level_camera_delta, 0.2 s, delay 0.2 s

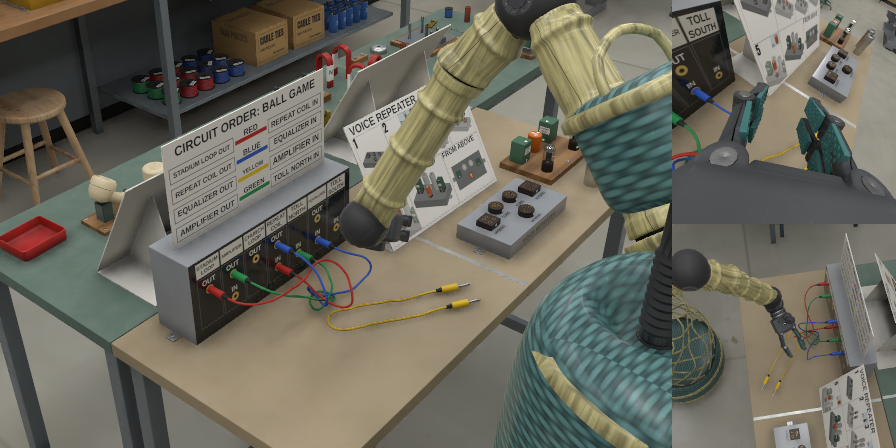R 105 965 1468, 26 54 80, 95 1 -31, 50. Camera 1139, 0 55 84, 100 0 0

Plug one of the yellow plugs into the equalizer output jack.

R544503504499536500500
